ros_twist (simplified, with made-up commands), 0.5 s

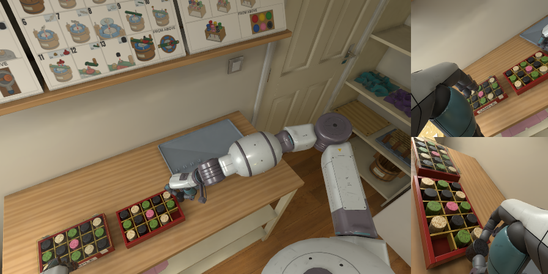R 676 72 85, 4 3 -100, 72 69 5, 15, tips 24 33 133, 26 82 136, 9 55 82. L 425 450 331, 0 -1 -100, -100 -1 0, 119, tips 21 14 152, 30 -130 154, 6 -130 154. Base. Camera 199 222 1024, 58 -32 -75, -47 -88 1

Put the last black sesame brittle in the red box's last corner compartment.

right_twist: {linear: {x: -0.067, y: 0.077, z: -0.025}, angular: {x: 0.00, y: 0.00, z: 0.03}}
right_gripper: {position: 0.011}
right_thumb: {thumb_x: 0.000, thumb_y: 0.000, thumb_z: 0.000}
right_index: {index_x: 0.000, index_y: 0.000, index_z: 0.000}
right_middle: {middle_x: 0.000, middle_y: 0.000, middle_z: 0.000}
left_twist: {linear: {x: 0.000, y: 0.000, z: 0.000}, angular: {x: 0.00, y: 0.00, z: 0.00}}
left_gripper: {position: 0.119}
left_thumb: {thumb_x: 0.000, thumb_y: 0.000, thumb_z: 0.000}
left_index: {index_x: 0.000, index_y: 0.000, index_z: 0.000}
left_middle: {middle_x: 0.000, middle_y: 0.000, middle_z: 0.000}
cmd_vel: {linear: {x: 0.000, y: 0.000}, angular: {z: 0.000}}
